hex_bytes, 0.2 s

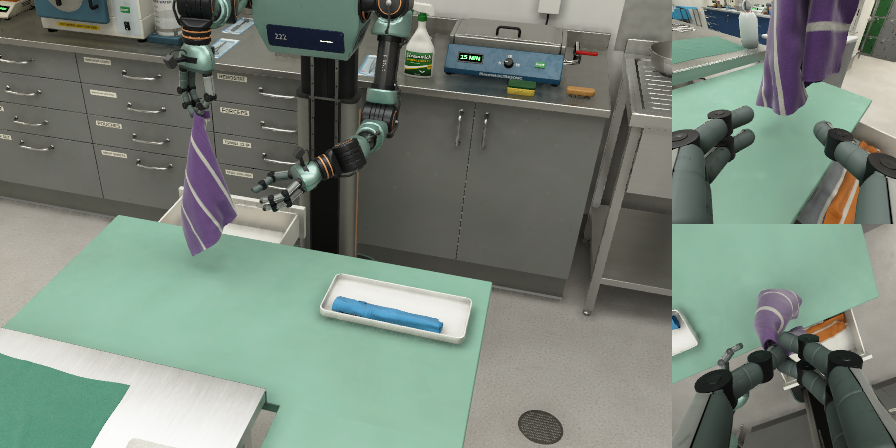R -299 649 1449, -7 99 -10, -80 0 61, 0, tips 0 -6 144, 12 3 147, -12 0 145. L -166 879 1465, -88 27 -38, -39 0 92, 53, tips 0 36 146, 12 -34 147, -12 -34 147. Base. Camera 1884, 1 55 84, 100 -1 0

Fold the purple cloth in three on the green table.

7FA8037FA8097F887DFFE80080080080080080080080080080D7FC807800842807939800800800800800800800800800800800800
